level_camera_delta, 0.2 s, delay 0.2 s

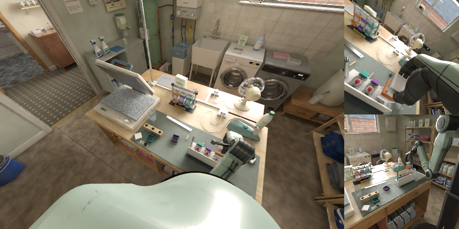R 308 663 302, 1 100 1, 51 -1 86, 50, tips 19 19 149, 31 88 150, 9 88 150, -14 52 67. Base. Camera 944, 0 78 63, 100 0 0

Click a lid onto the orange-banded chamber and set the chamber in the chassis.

R501509491499500500485t502525495i499489498m499487496r500500500 B500500500
